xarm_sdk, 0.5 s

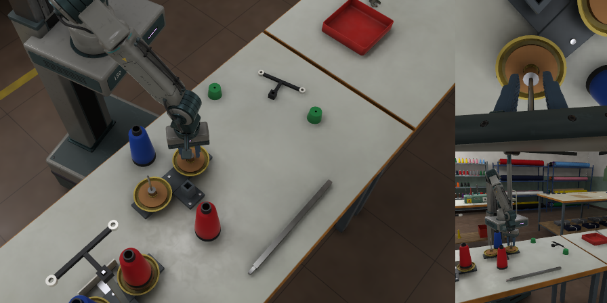R 494 -190 69, 0 0 -100, -81 -58 0, 31. Base. Camera 911 -770 1264, -23 46 -86, 89 46 0
arm.set_servo_cartesian([493.8, -189.7, 69.4, -179.9, 0.2, -54.5])
arm.set_gripper_position(238)
base.move(0.0, 0.0, 0.0)

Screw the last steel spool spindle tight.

arm.set_servo_cartesian([493.8, -189.8, 66.9, -180.0, 0.0, -59.2])
arm.set_gripper_position(0)
